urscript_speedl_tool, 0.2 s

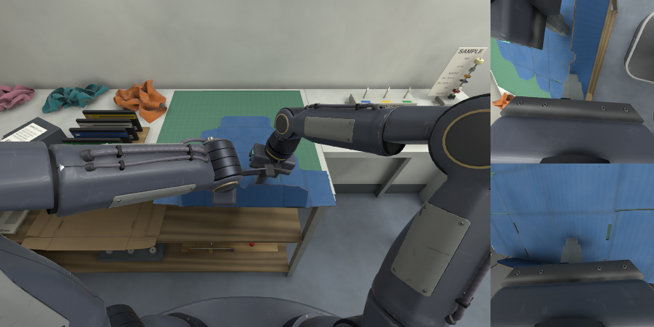R 39 543 407, -31 95 1, 95 31 0, 0. L -44 488 349, 0 89 45, 0 45 -89, 0. Base. Head 0 49. Camera 1378, 0 75 66, 100 0 0

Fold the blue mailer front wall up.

speedl(in_tool([0.041, -0.007, -0.041, 0.15, 0.04, 0.08]), a=5) # right
rq_move(220) # right
speedl(in_tool([-0.014, -0.062, -0.074, -0.19, 0.00, 0.00]), a=5) # left
rq_move(216) # left
set_base([0.000, 0.000, 0.00])
set_head([0.00, 0.00])
